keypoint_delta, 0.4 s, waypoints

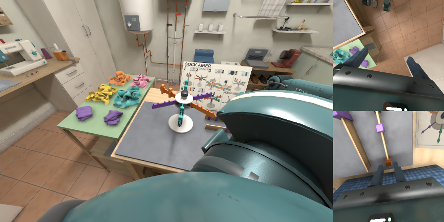R 483 450 424, 0 100 -1, 20 1 98, 29. L -409 36 31, 0 100 0, -74 0 -67, 110. Base. Head -42 44. Camera 542, 0 69 72, 100 0 0

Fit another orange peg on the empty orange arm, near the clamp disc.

R498528499501500503502499503 L500500500 B500500500 E501500
